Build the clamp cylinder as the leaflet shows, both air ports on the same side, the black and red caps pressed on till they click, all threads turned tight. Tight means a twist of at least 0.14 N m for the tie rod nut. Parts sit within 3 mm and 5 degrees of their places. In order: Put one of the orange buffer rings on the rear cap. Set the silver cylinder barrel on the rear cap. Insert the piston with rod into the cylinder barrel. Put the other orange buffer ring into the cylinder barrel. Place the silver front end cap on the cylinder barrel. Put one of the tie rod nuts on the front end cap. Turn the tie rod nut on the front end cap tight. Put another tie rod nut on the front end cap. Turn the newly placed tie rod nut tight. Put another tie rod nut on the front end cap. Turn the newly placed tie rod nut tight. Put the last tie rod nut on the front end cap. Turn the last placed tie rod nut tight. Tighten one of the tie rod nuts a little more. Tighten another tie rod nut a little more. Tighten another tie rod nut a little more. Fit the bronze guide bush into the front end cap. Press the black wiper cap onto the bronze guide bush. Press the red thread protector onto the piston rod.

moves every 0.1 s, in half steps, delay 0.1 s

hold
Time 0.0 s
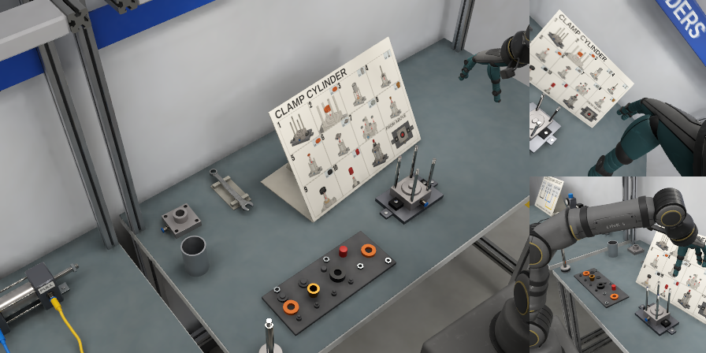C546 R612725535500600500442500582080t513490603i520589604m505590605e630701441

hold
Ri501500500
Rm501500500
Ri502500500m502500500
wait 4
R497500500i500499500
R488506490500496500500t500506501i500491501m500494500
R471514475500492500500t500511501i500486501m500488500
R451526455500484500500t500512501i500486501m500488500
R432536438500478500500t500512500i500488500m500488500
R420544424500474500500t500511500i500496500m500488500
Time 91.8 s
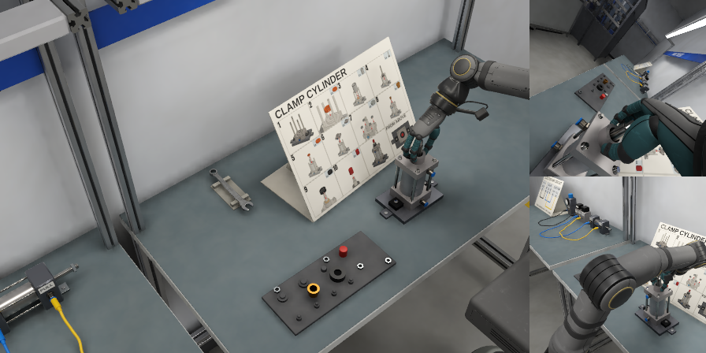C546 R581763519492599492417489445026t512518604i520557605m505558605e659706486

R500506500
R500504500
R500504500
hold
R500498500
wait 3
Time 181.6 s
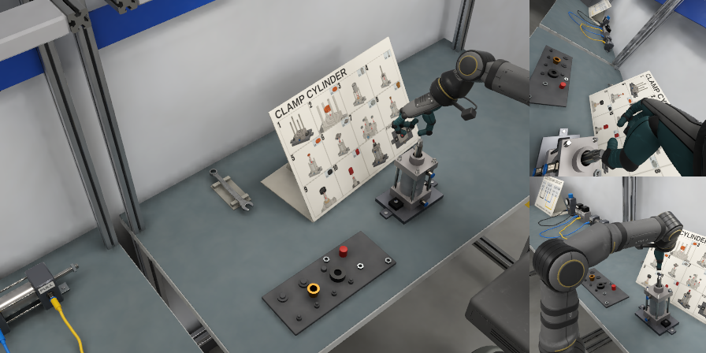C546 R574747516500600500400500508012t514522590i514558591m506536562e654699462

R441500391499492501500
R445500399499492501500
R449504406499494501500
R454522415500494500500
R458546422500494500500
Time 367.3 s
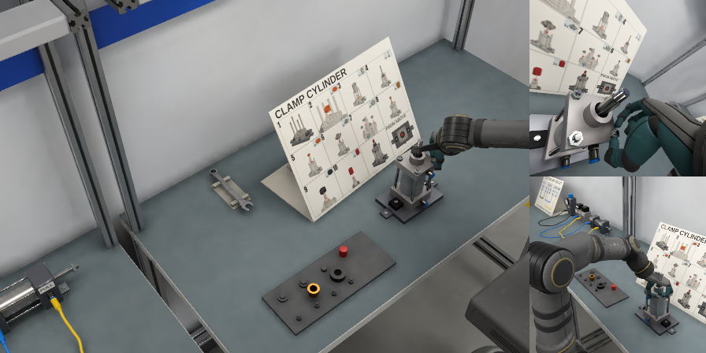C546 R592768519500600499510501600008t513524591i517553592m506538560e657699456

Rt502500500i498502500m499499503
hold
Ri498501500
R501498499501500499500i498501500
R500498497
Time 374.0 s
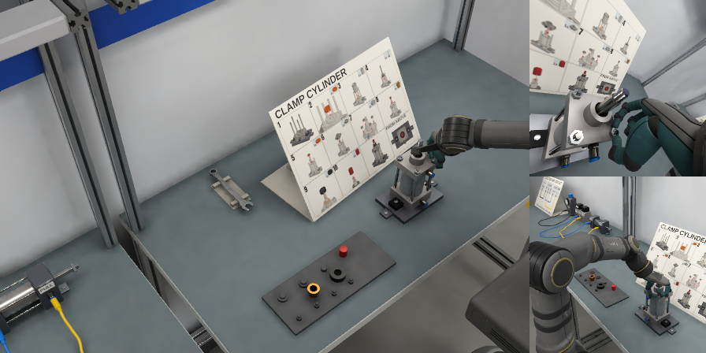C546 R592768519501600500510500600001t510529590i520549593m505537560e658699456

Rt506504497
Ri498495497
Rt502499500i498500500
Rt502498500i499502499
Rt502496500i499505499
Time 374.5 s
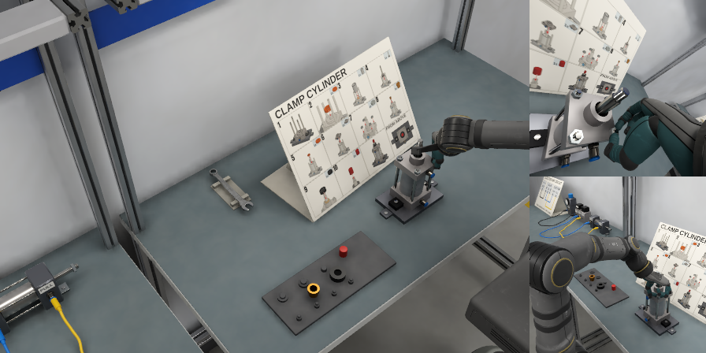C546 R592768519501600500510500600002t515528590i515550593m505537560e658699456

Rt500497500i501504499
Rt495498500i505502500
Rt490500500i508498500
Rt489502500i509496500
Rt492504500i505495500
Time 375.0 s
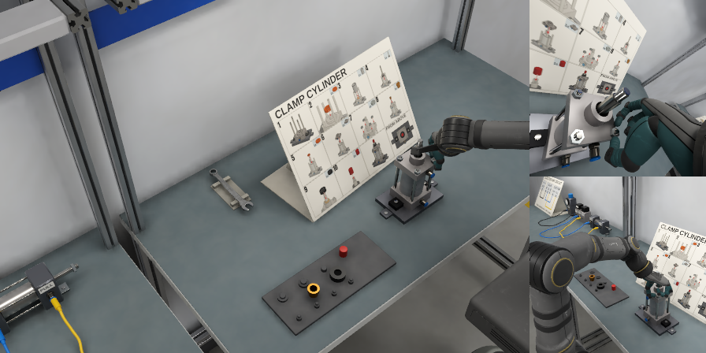C546 R592768519501600500510500600007t510525590i521553592m505537560e657699456

Rt499505500i501494500
Rt504507499i497493498
Rt505507499i495493498
Rt504504499i496495498
Rt505503499
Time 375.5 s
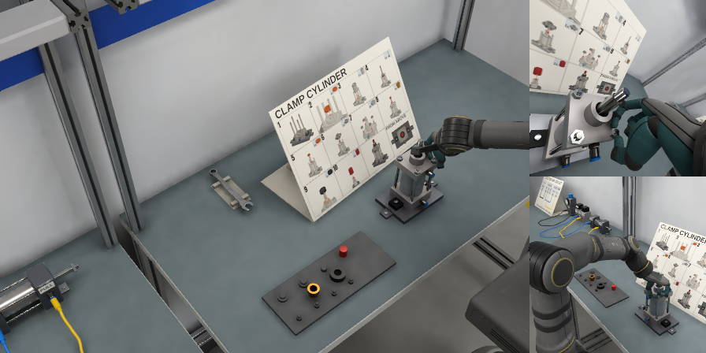C546 R591768519501600500510500600000t507531590i523547592m505537560e657699456

Ri497496497
Rt506503498i496496497
Rt506504498i496496497
Rt506504497i496496497
Rt506504497i497495497
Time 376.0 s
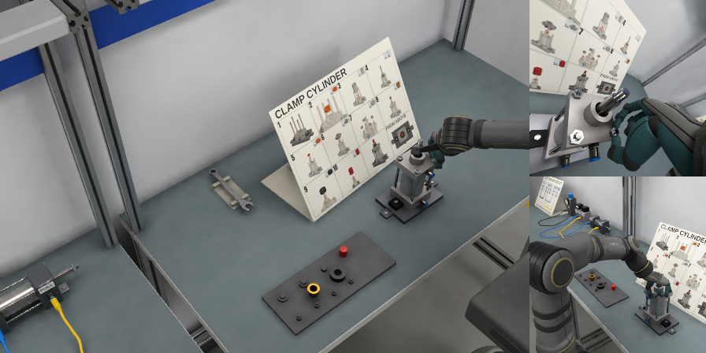C546 R592768519501600500510500600001t511529590i519549593m505537560e657699456

hold
hold
Rt502498500i499501499
Rt502497500i499504500
Rt501496500
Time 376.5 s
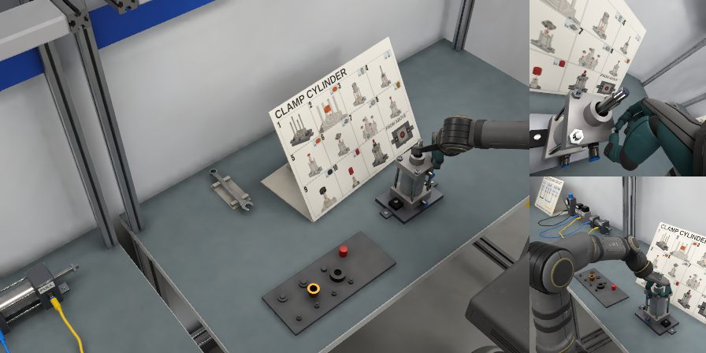C546 R592768519501600500510500600003t516528589i515550592m505537560e658699456

Rt497497500i503503500
Rt492500500i507500499
Rt489502500i510497499
Rt491503500i507496500
Rt496504500i502495500
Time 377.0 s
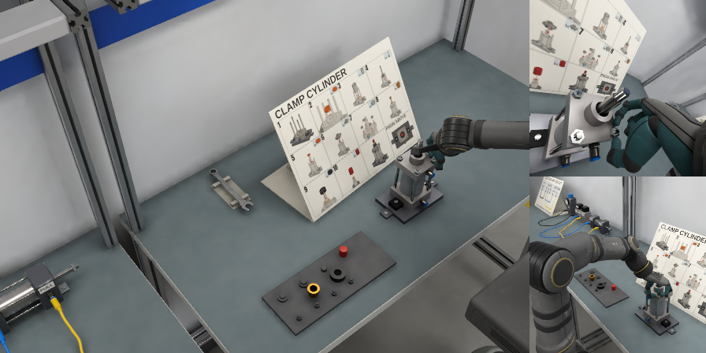C546 R592768519501600500510500600005t508526590i523552592m505537560e657699456

Rt502506499i498494499
Rt505507499i496493498
Rt505505499i496495498
hold
hold
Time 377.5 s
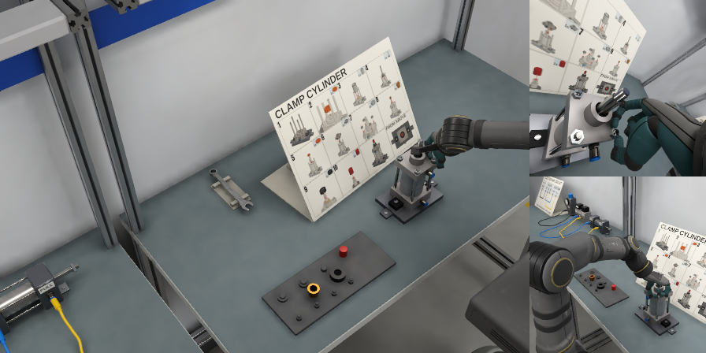C546 R592768519501600500510500600000t507530590i523548592m505537560e657699456

R501502501t505503499
Ri497496497
Rt505503498
Rt505504498i497496497
Rt504504498i497495498
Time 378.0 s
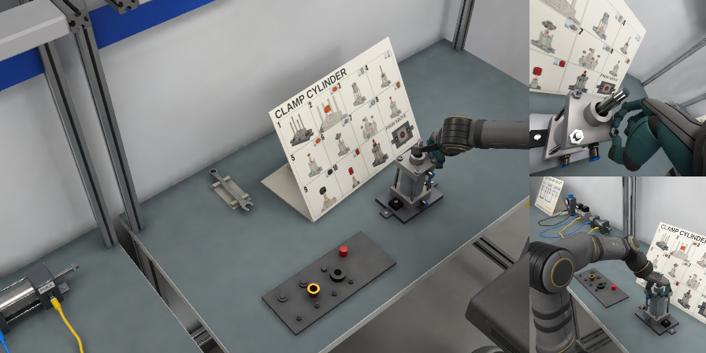C546 R592768519501600500510500600001t510529590i521549592m505537560e658699456

hold
Rt500499500i498500500
Rt499498499i500503499
Rt499497499i502504499
Rt498497500
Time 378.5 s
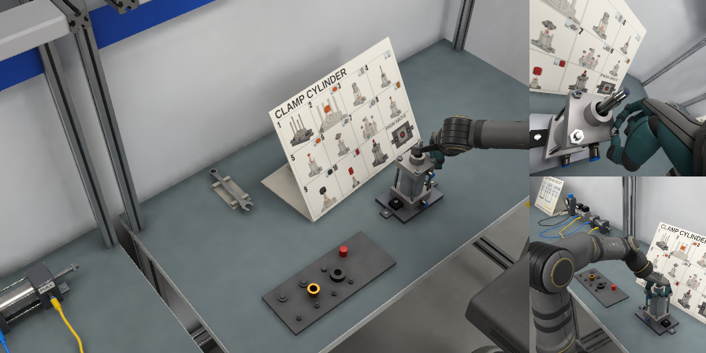C546 R592768519501600500510500600003t511528590i518551592m505537560e658699456

Rt496499500i504500500
Rt494500500i505498500
Rt494502500i504497500
Rt497503500i502497500
Rt501505500i498495499
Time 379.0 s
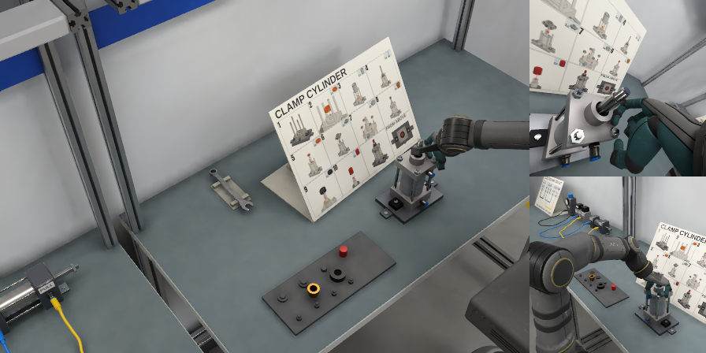C546 R592768519501600500510500600004t505527589i524551592m505537560e657699456

Rt504507499i496493498
Rt506507499i496493498
Rt505504499
Ri497496498
hold
hold
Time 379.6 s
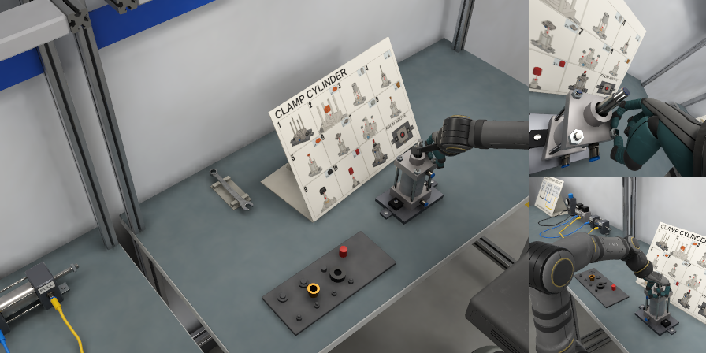C546 R592768519501600500510500600000t507531590i523547592m505537560e658699456

hold
Rt504503499
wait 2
Rt504503498
Rt499498500i501501500
Rt497497500i502503500
Rt497497500
Rt497498500i502502500
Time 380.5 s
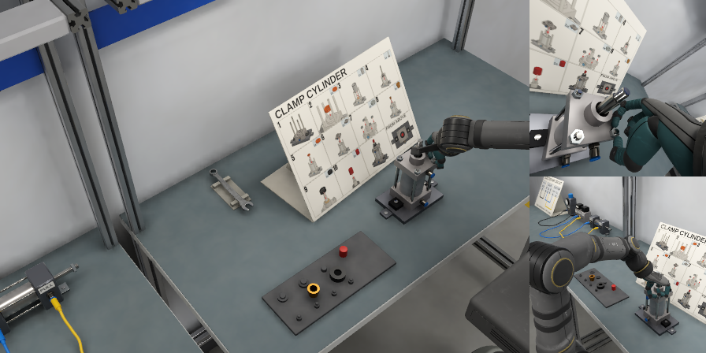C546 R592768519501600500510500600002t507529590i523550592m505537560e657699456

Rt498499500i502500500
Rt498500500
Rt499501500i500499500
Rt501503499i498497499
Rt504506499i496494498
Rt506507499i496493498
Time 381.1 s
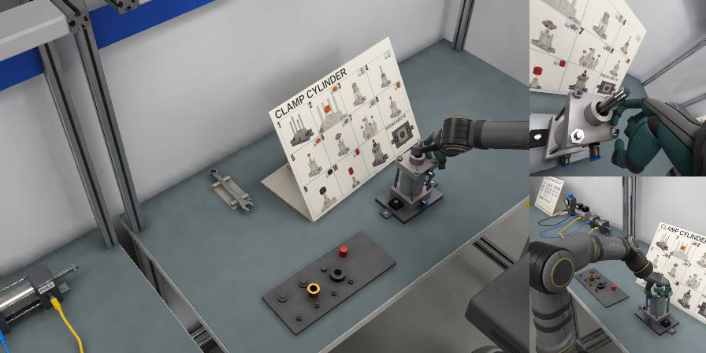C546 R592768519501600500510500600002t504528590i525549592m505537560e657699456

Rt505504499
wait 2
Ri497496498
hold
Rt503504499
hold
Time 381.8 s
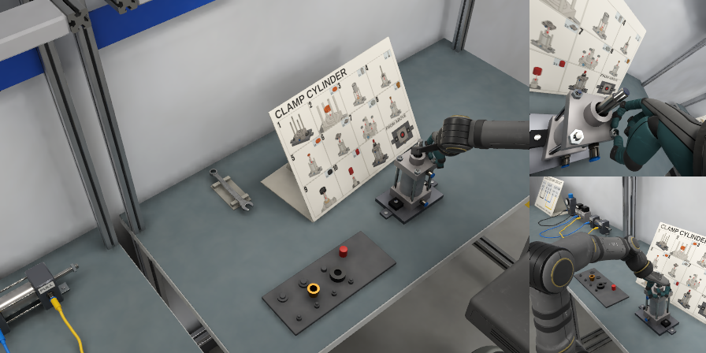C546 R592768519501600500510500600000t508530590i522547593m505537560e658699456

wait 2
Rt502504498
Rt499500499i500499498
Rt497497499i503502499
Ri503503500
Rt501496500i500504500
Rt505496500i495504500
Rt509497501i492504500
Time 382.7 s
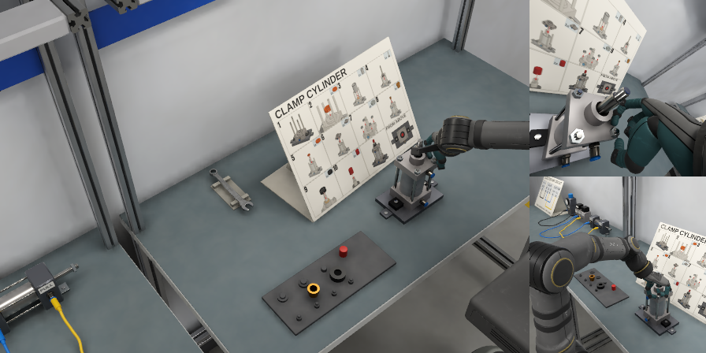C546 R592768519501600500510500600004t506527589i524551592m505537560e657699456

Rt501500500i499500500
Rt500500501i500501500
Rt502498501i496502500m500500502
Rt505498501
R500500503500498500500t504498500
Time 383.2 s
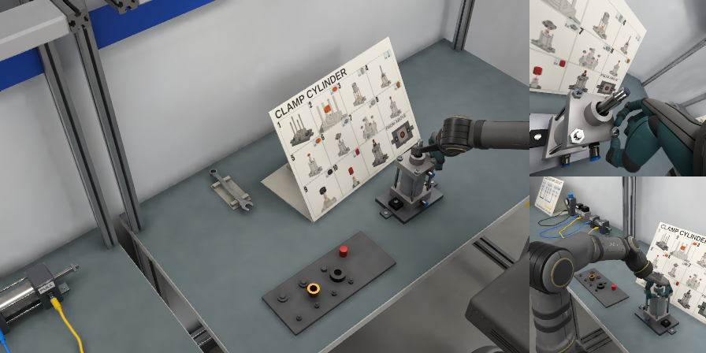C546 R592768519501600500510500600008t512525590i518555592m505536561e657699456

R500500503501488501500
R500500503500476503500t500499500
R500500503499468501500
R500500503500466500500
R500500503500468500500
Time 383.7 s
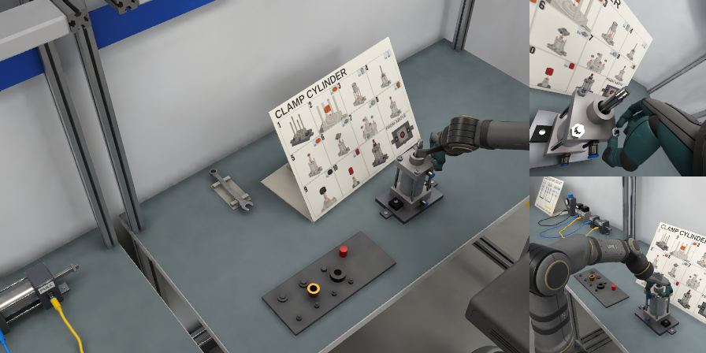C546 R591768519500600500495500600010t514523590i515555592m505537562e660699455

R500498503500470500500
R501498501500480500500
hold
hold
Ri500499500
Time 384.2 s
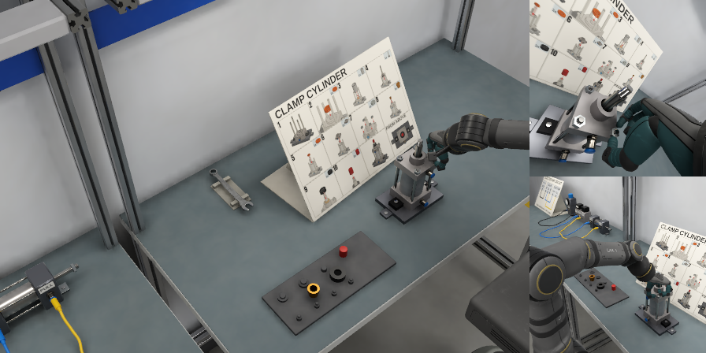C546 R591768519500600500479500598010t514523590i515555592m505537562e663699453

Rt500505500i500495500
hold
Ri500494500
R500500503i501494500
Rt500497500i500498499
Rt501508495i502490493m500500499
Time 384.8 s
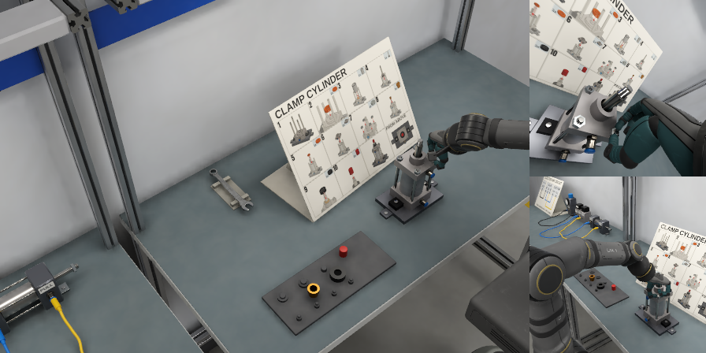C546 R591768519500600500479500598003t514527591i515549593m505537562e663699453

Rt503519488i504482485m500500497
Rt504525483i506478481
Rm500500497
Rt504526482i506476480m500500497
hold
Rm500500497
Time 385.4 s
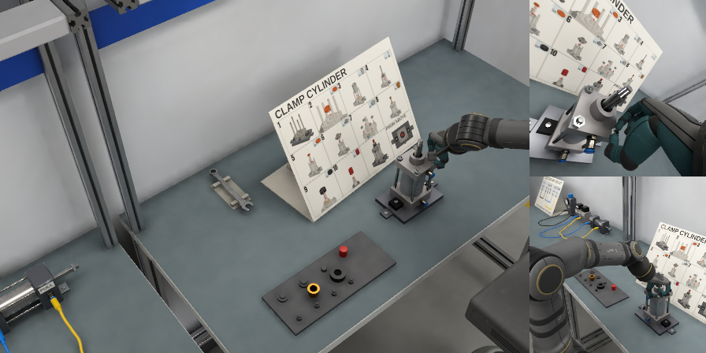C546 R592768519500600500479500598002t515528590i515549592m506537558e663699453

hold
hold
R501502501500508500500i506475478m500500498
R500502500500522500500
R500502500500536500500
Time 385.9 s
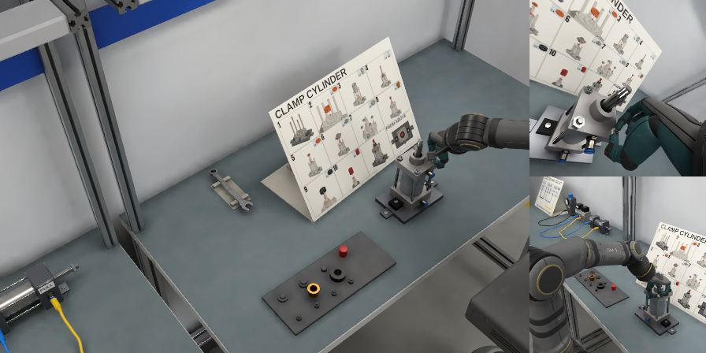C546 R592768519500600500482500598002t515528591i515549592m506537555e663699453

R500502500500542500500m500501498
R500502500500544500500
R500502500500542500500
R500502500500542500500
R500502500500542500500
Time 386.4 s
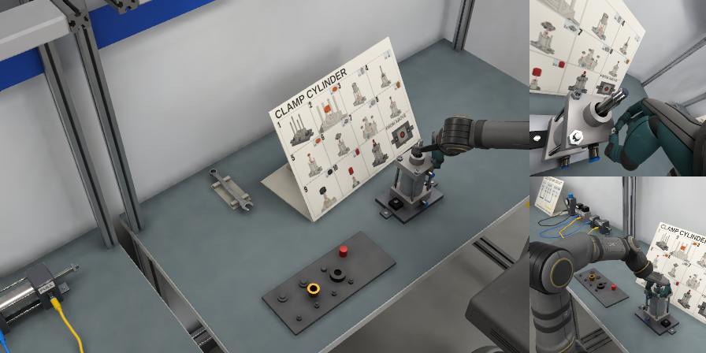C546 R592768519500600500513500599002t515528591i516549592m506538552e658699456

R500502500500544500500
R500502500500544500500
R500502500499542501500
R500502500499542501500
R500502500500542500500
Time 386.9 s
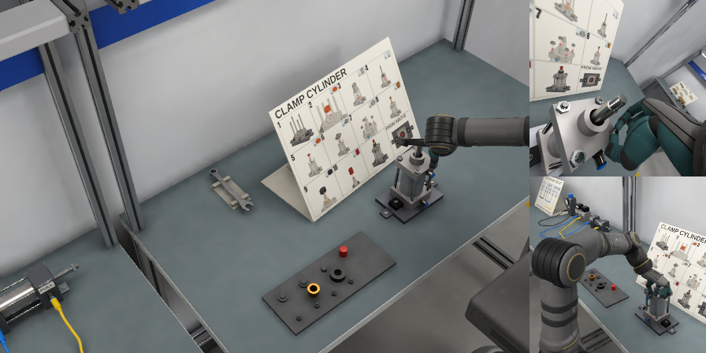C546 R592768519500600500545500590002t515528591i516549592m506538552e651700461

R499502501500542500500
R499502501500532500500
R499502501500518500500
hold
hold
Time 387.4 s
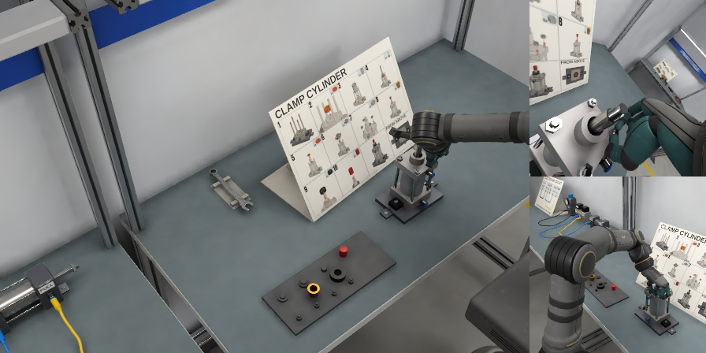C546 R592768519500600501565500576002t514528591i516549592m506538552e646701465

Ri506476480
Rt502513493i502487492
Rt500499500i500499500
Ri500501500
Rt500498500i499502500
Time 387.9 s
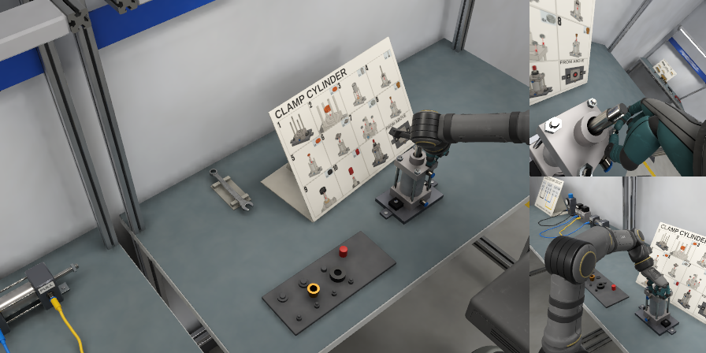C546 R592768519500600501565500576003t514528591i516549593m506538552e646701465

Rt500497500i500503500
Rt500496500i500504500
Rt500495500i499506499m500499504
Rt500497500i499504499m500498506
Rt500499500m500498506
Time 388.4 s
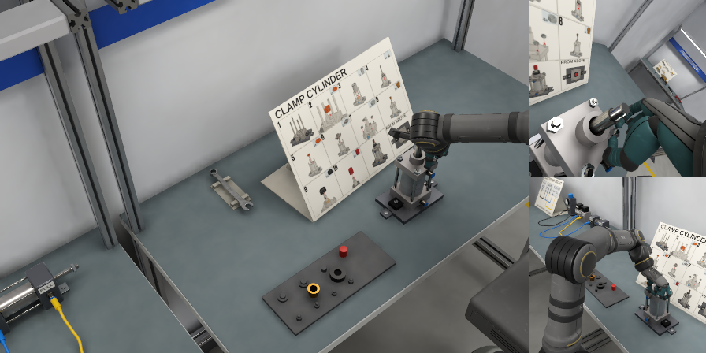C546 R591768519500600501565500576010t514523591i515555592m506537554e646701466

Rm500500505
Rm500501504
Rm500501503
hold
hold
R501500501499486499500m500500501
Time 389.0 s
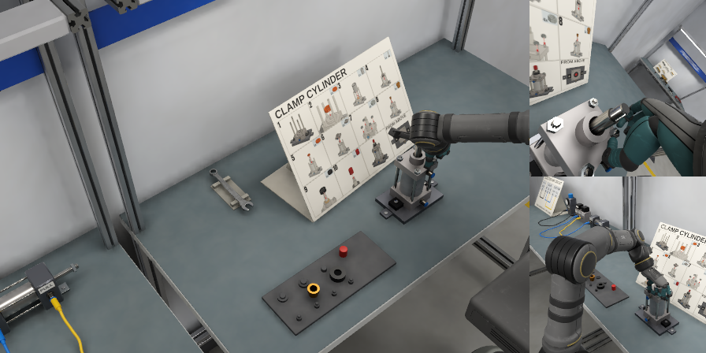C546 R591768519500600501565500576011t514523591i515556592m506537562e646701466

R503500500499470499500
R503500500497460500500
R501498501499456501500
R500498503500456500500
R500498503500456500500
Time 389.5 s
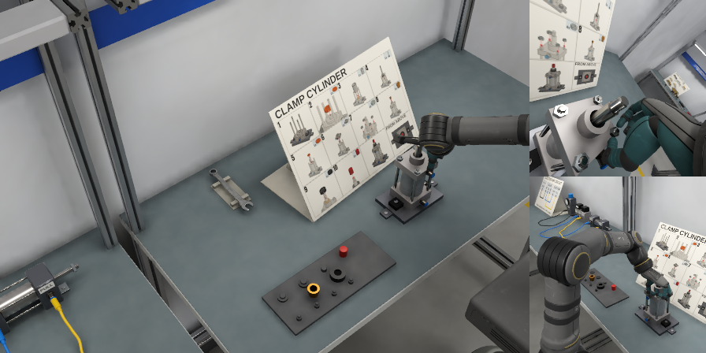C546 R592769518500600499548501588011t514523591i515556592m506537562e650700462

R501500501500456500500
R501500501500456500500
R503500503501456501500
R500500503500458503500
R500500503499458501500
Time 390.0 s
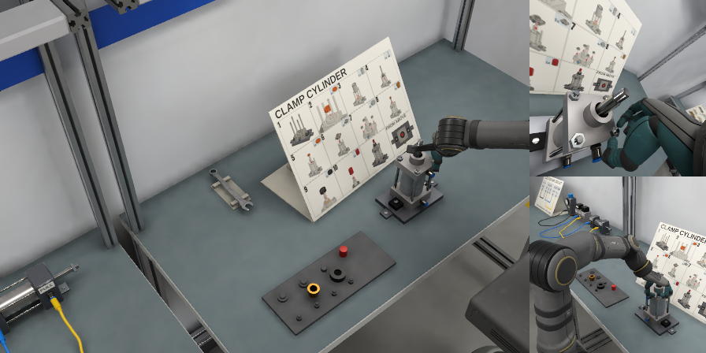C546 R592768519501600500515500599011t514523591i515556592m506537562e657699457

R500498503500458500500
R501498504500456500500
R500500503500456500500
R500500503500456500500
R500498503500460500500
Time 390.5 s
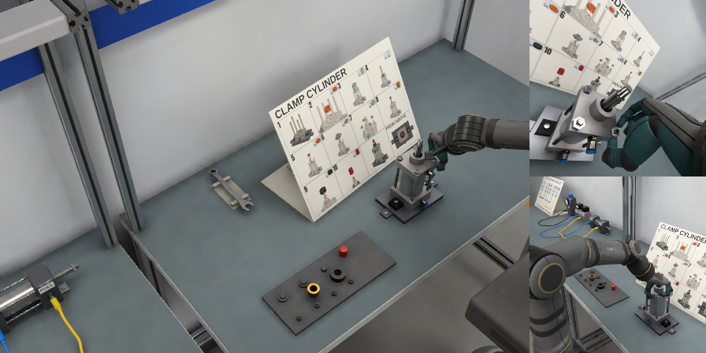C546 R592768519500600500481500598011t514523591i515556592m506537562e662699453

R500498503499472501500
hold
hold
hold
Rt500503500i500497500
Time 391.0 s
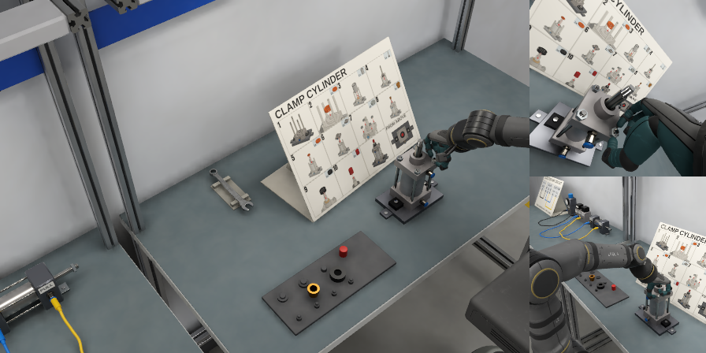C546 R591768519500600499463500593011t514523591i515556592m506537562e665699452

R500502500t500505500i500495500
hold
Ri501495500
Ri501495500
Rt500501500i500499500
Rt500498500i500499499
Rt502508495i502489493m500500499
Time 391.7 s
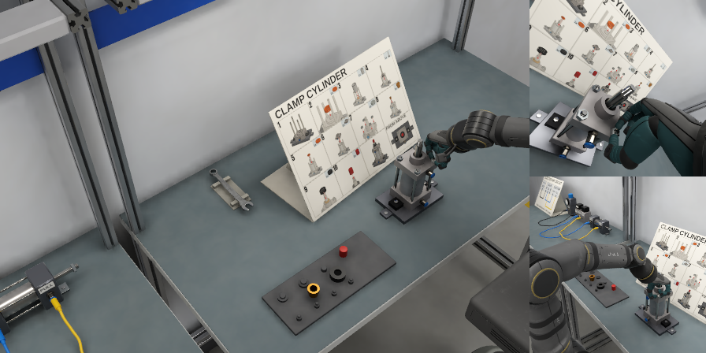C546 R591768519500600499463501593004t514527591i515551592m506537562e665699452

Rt503518489i504481487m500500497
Rt504524483i506476480
Rm500500497
Rt504524483i506475480m500500497
Ri506475479
Rm500500497
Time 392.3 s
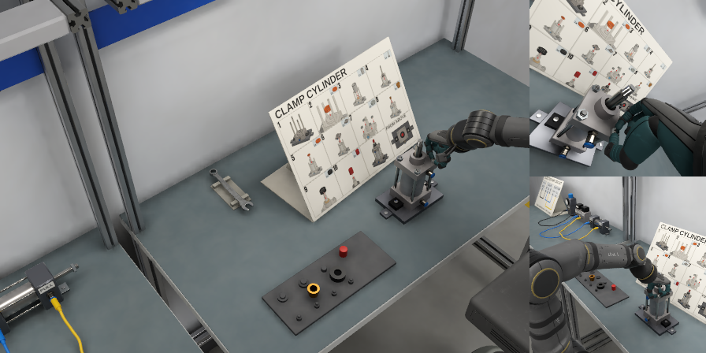C546 R591768519500600499463501593002t515529590i515550592m506537558e665699452

hold
hold
Rm500500498
hold
hold
Rm500501498
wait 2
R500502500500514500500
R500502500500528500500
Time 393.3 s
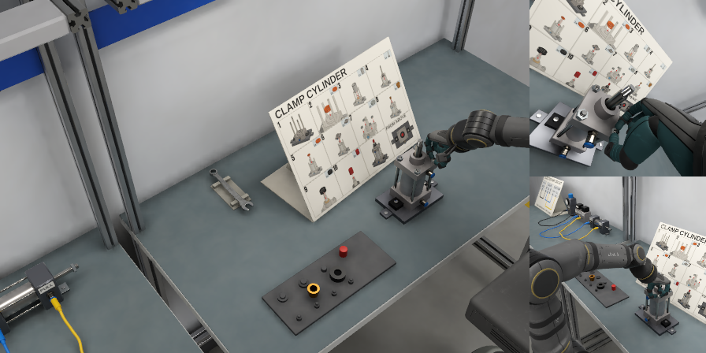C546 R591768519500600499463501593002t515529590i515550592m506538553e665699452

R500502500501540499500
R500502500501542499500
R500502500500542500500
R500502500500542500500
R500502500500544500500
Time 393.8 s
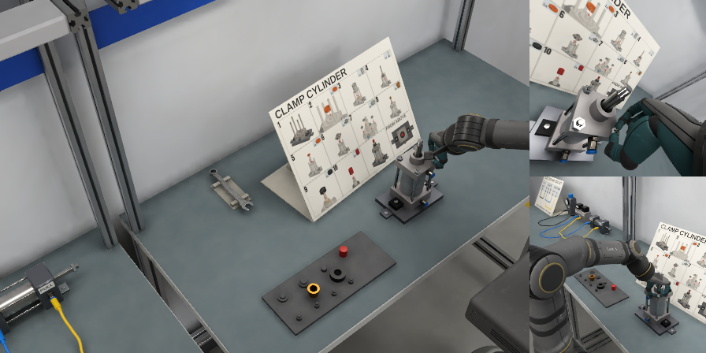C546 R592768519500600500488500599002t515529590i515550592m506538553e661699453

R500502500500544500500
R500502500500544500500
R500502500500542500500
R500502500500542500500
R500502500500540500500
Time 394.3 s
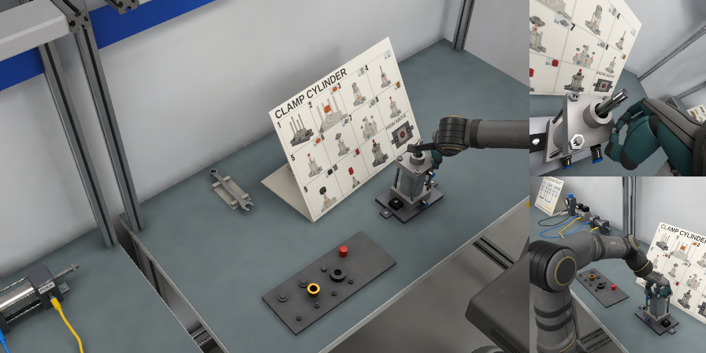C546 R592768519500600500521500598002t515529590i515550592m506538553e655699458

R500502500500528500500
hold
hold
R500502500500502500500
hold
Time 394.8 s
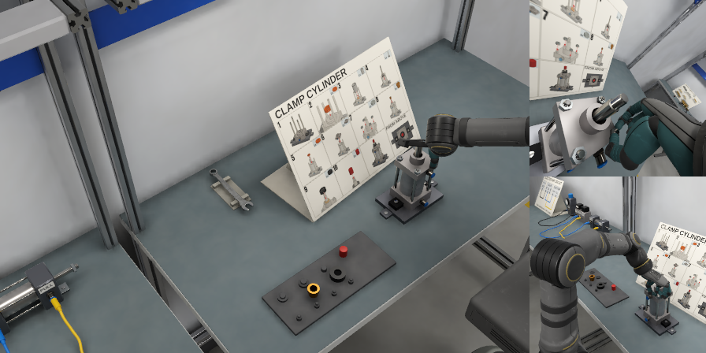C546 R591768519500600500539500592002t514529590i515550592m506538553e652699461

hold
R500502500500512500500
R501502499500524500500
R501502499499532499500
R501502499499534499500
R501502499500534500500
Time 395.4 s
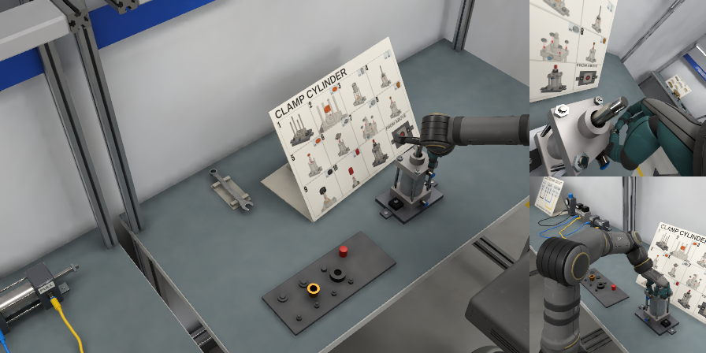C546 R591768519500600499551500586002t514529590i516550592m506538553e650700462

R501502499500534500500
R501502499500524500500
hold
hold
hold
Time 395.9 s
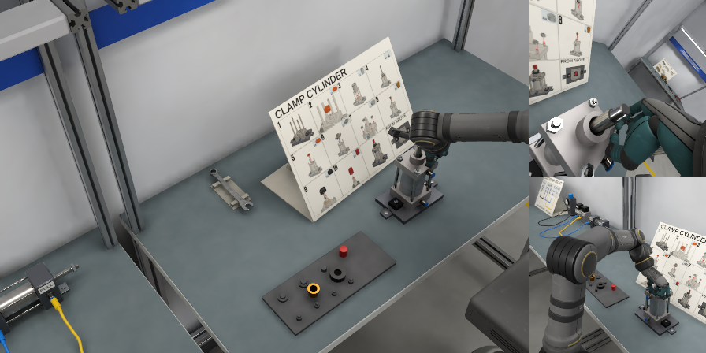C546 R591768519500600500565500576002t514529590i516550592m506538553e646701466

R500500500500500500500
hold
Ri506474477
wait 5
Rt503518488i504480485
Rt501506498i501493497
Rt500499500i500501500
Rt500498500
Rt500497500i500502500
Rt500497500i500503500
Rt500494500i499506499m500499502
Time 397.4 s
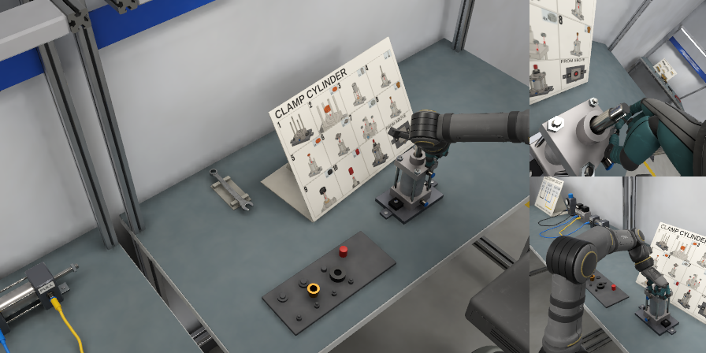C546 R591768518500600500565500576005t514527590i516552593m506538553e645701466

Rt500496500m500500505
Ri499502499m500500505
Rm500500505
Rm500500505
Rm500499504
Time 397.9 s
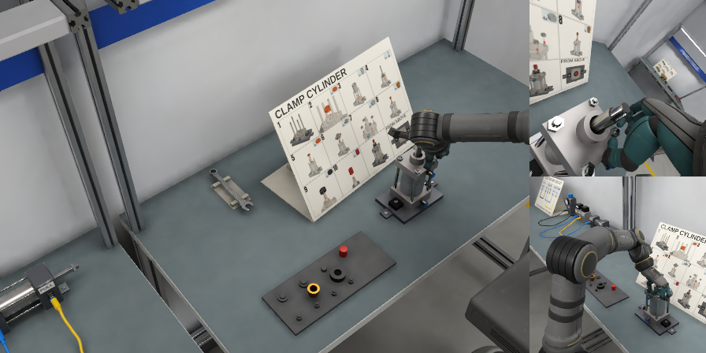C546 R591768518500600500565500576011t514523590i514556592m506537559e645701466

hold
hold
R501500501500486500500
R504500502500472500500
R504500502500462500500
R503500503500460500500
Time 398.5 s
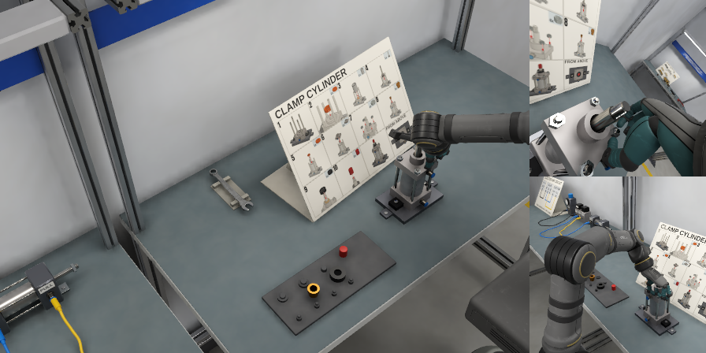C546 R591769518500600500560500580010t514523590i514556592m506536562e647701465

R500500503500460500500
R501500501500460500500
R501498501500460500500
R501498501500458500500
R500498503500458500500
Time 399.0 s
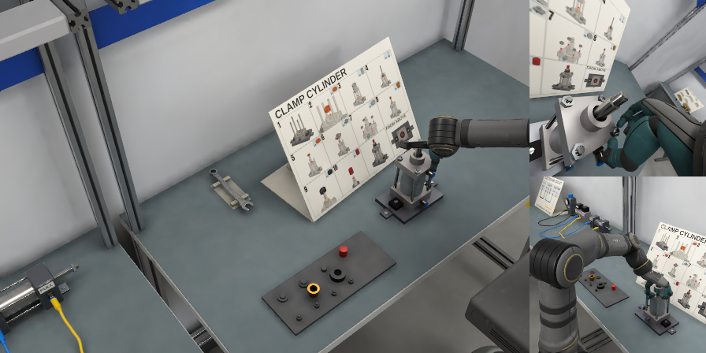C546 R592769518500600500532500595010t514523590i514556592m506536562e653699460

R500500503500460500500
R500500503499460501500
R500500503499460501500
R501498504501460501500
R500498503501460501500
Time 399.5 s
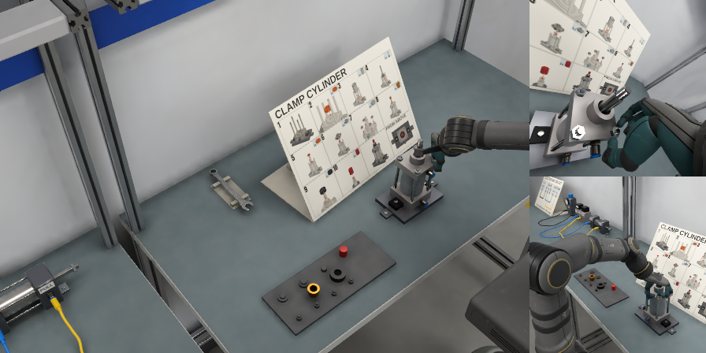C546 R592769519500600500500500600010t514523590i514556592m506536562e659699455

R500500503500460500500
R500500503500458500500
R500500503500460500500
R500500503500462500500
R500500503499474501500
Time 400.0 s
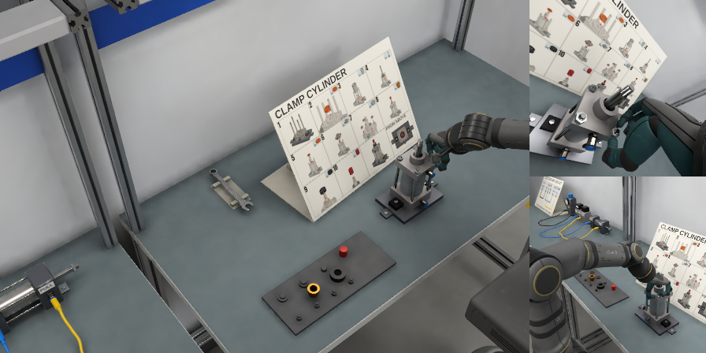C546 R592769519500600500469500595010t514523590i514556592m506536562e664699452

hold
R501500501
R500500500500500500500
hold
hold
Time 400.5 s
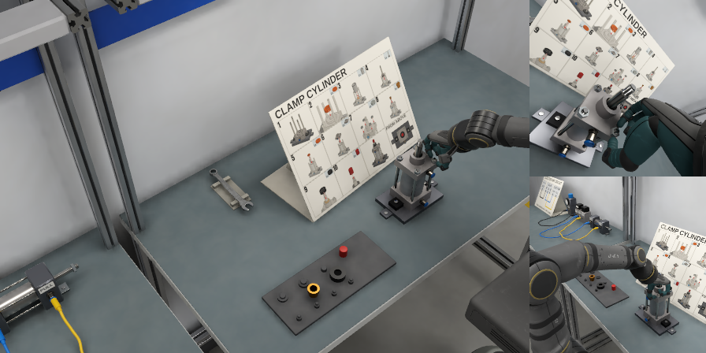C546 R592769519500600500458500591010t514523590i514556592m506536562e665699451

R500498503t501502500i500497500
Rt501505500i501495500
hold
R500500503i500495500
Ri500495500
